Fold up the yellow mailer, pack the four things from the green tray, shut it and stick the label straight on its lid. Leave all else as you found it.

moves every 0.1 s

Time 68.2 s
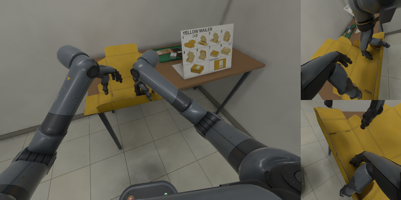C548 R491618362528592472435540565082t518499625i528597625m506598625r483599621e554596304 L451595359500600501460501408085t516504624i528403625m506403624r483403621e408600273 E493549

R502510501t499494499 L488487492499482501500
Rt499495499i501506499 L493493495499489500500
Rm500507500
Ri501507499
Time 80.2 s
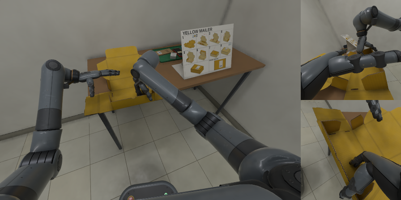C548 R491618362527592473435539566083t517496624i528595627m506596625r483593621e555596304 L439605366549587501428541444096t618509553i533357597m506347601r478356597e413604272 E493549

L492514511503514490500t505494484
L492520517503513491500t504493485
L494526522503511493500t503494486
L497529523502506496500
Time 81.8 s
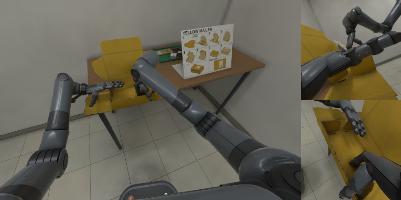C548 R491618362528592473435539565083t517496624i528595627m506596625r483593621e555596304 L444623362558581496425552460096t623500532i533356596m506348603r478356597e416605273 E493549

L507508484i500501501m500498497
L507510486m500495494
L506511489r500502502
L503510495503500501500r500501500
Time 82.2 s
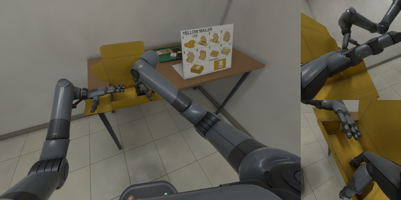C548 R491618362528592473435539565083t517496624i528595627m506596624r483593621e554596304 L446626356559581498425553460096t623500532i533357596m506345600r478355596e417610266 E493549

L501511500506500502500m500499499r500499498
R502511499 L500512503508501503500r500500499
L499511505508500503500r500502502
L498510506507500503500r501505506
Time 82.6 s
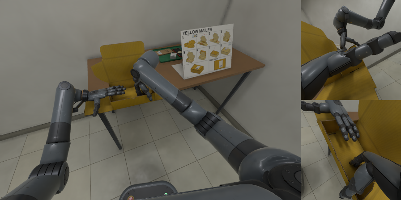C548 R491618362528592473435539566083t517496624i528595627m506596624r483593621e554596304 L446628358555583509423555468096t623500532i533357596m506345599r478355595e418611264 E493549

L498510506505500503500r501505507
L498511506505500502500i500501501
Rt500499500m500503500r499506500 L498513506505500502500r501504506
Rt500498499i501505497m500504500 L498514506505500502500i500501500r500502503
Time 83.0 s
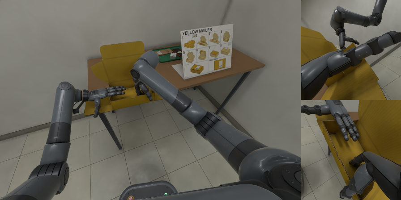C548 R490618362528592473435539566083t516496624i528596626m506597624r483596622e554596304 L445629360552584518421555474096t623500532i533357596m506345599r478358600e418612264 E493549

R502511500t500498500i501506497 L498516506504500502500i500501500r500500501
R502512500i501506496m500503500 Lr500497496
L499515503499500501500r499496494
Li500502504r499495494
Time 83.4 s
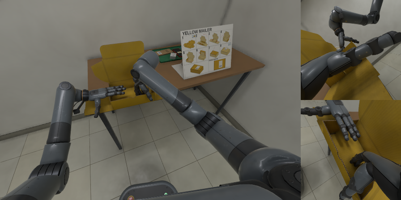C548 R491618363528592473435539566088t516494624i528599623m506599624r483599621e554596305 L444629362551583522420555476096t623500532i533357596m506345599r478356597e418612264 E493549

L500515502i499504506r499495494
Lr499496494
Lr500496494
Ri500504500m500502502 Li500501500r500498497
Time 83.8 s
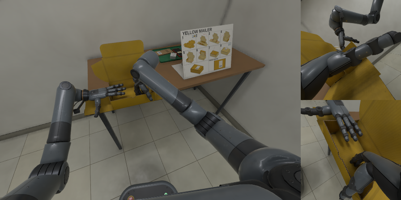C548 R491618362528592473435539566087t516494624i528598623m506598624r483599621e554596305 L444629362551584521420555476096t623500532i533360600m506345599r477349588e418611264 E493549

Ri500505500m500503502 Li500497497r500503504
Li501495493r501506509
L499515502501500501500i501494492r501509513
L499515503504500502500i501496494r501511513
